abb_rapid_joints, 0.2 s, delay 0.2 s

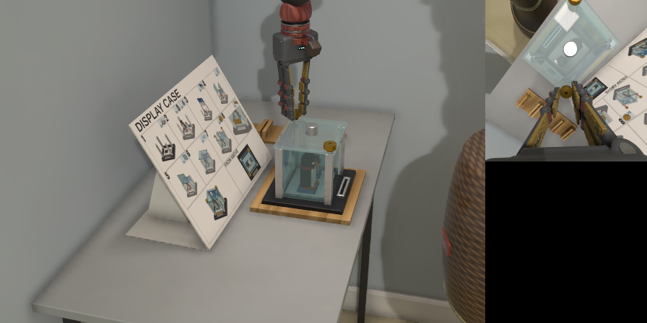R joints 36 16 33 90 0 42 24, 486 -328 178, -1 1 -100, 86 51 0, 25. Torso joints 235. Base. Camera 527 1096 794, 5 -88 -47, -100 -4 -3
MoveAbsJ [35.9,15.6,32.7,90.1,0.2,41.9,23.6], vmax, fine, tool0;
g_MoveTo 25.2;
Set_torso [234.7];
Set_base [0.0,0.0,0.0];

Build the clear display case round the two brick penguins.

MoveAbsJ [35.8,15.5,32.9,90.1,-0.1,41.3,75.8], vmax, fine, tool0;
g_MoveTo 17.5;
Set_base [0.1,-0.3,0.0];
